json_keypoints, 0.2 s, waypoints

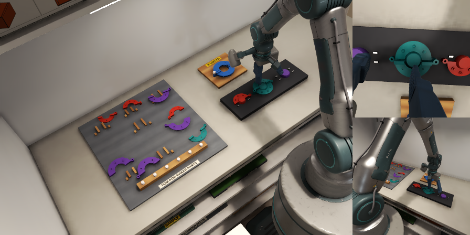R 486 -168 45, -1 -1 -100, 30 95 -2, 80. Base. Camera -143 602 1074, 54 -30 -78, -60 -79 -11
{"arm": {"points": [488.0, -166.0, 165.4, 471.5, -215.3, 46.3, 501.4, -120.0, 44.6]}, "base": [0.0, 0.0, 0.000]}

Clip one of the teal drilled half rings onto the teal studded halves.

{"arm": {"points": [487.0, -159.0, 180.4, 470.5, -208.3, 61.3, 500.5, -113.0, 59.6]}, "base": [0.7, 0.0, 0.000]}
